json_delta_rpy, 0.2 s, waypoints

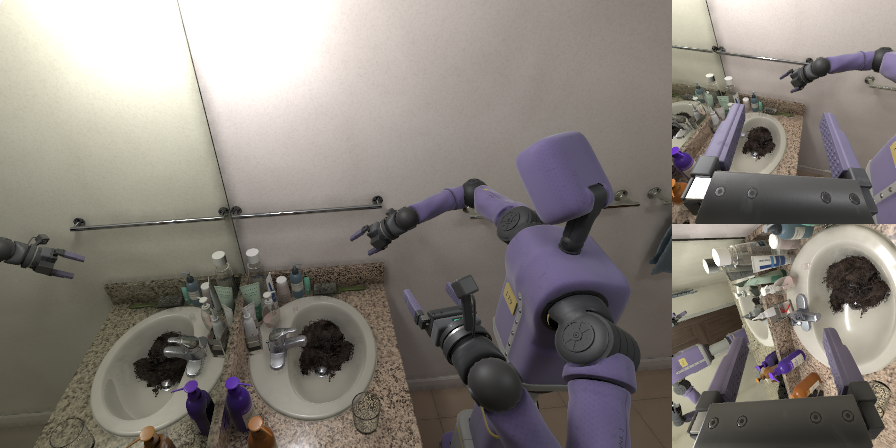R 403 -344 1208, 70 -20 -68, -70 2 -72, 68. L 293 114 1464, 29 -95 -7, -95 -29 -8, 68. Camera 409 561 1923, 7 -82 -57, -100 -5 -5

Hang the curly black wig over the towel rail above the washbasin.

{"right": {"position": {"x": 4.7, "y": 7.1, "z": -3.2}, "rotation": {"roll": 7.1, "pitch": -0.1, "yaw": -5.2}}, "left": {"position": {"x": 0.1, "y": -0.1, "z": -0.1}, "rotation": {"roll": 0.0, "pitch": -0.1, "yaw": 0.0}}}
